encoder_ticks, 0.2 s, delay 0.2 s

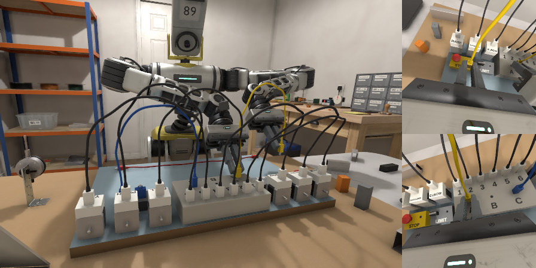R joints 90 8 -106 92 -142 73 97, 552 41 91, 76 5 -65, 6 -100 -1, 11. L joints 97 54 -109 129 -148 73 93, 490 197 127, 77 5 -64, 7 -100 0, 11. Torso joints 313. Base. Camera 1002 -168 285, -94 25 -22, 25 97 3
3070,2135,842,3093,427,2873,3152,11,3149,2661,803,3517,368,2882,3110,11,313,0,0,2048

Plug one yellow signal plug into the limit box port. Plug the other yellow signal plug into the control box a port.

3056,2131,835,3081,419,2864,3154,0,3149,2661,803,3515,369,2880,3109,0,313,0,0,2048
